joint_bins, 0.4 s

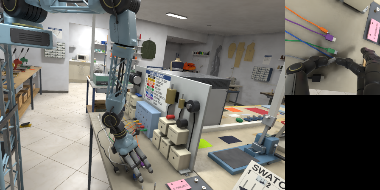R joints 47 83 5 104 -15 -29 42, 529 -362 36, 40 -12 -91, 22 -95 22, 20, tips 0 -24 158, 30 95 176, 0 19 160, -30 95 176. Torso joints 950. Base. Camera 230 -982 565, 43 87 -24, 90 -41 11

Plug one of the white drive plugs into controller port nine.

124 127 127 125 100 132 117 9 128 128 128 128 128 128 128 128 128 128 128 128 126 128 128 128
